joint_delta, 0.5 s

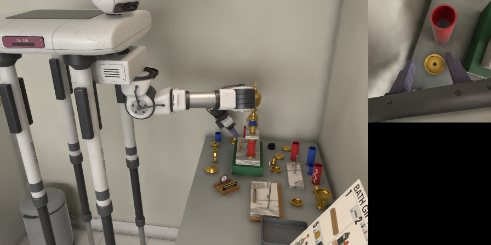R joints -9 91 -113 112 -132 72 103, 547 447 50, 46 27 -85, 51 -86 0, 56. Torso joints 666. Base. Camera 625 -1096 856, -19 88 -44, 98 20 -3

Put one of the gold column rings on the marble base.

R499483475489474487514500 T498 B500500500
